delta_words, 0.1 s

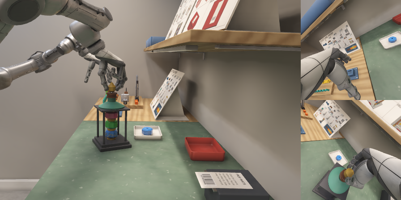R -141 127 959, 1 100 -1, 87 0 49, 23, tips 15 28 134, 25 68 135, 6 66 135, -11 46 61. L -269 144 1323, 0 100 0, -92 0 -39, 104, tips 9 10 133, 25 -112 135, 6 -113 135, -11 -113 131. Base. Camera 360, 1 18 98, 100 -3 0

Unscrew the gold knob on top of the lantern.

R right 1 up 1 near 1 ccw 10 tipleft 1 close 15t500511498i499495499m500494498r500500500 L right 0 B500500500
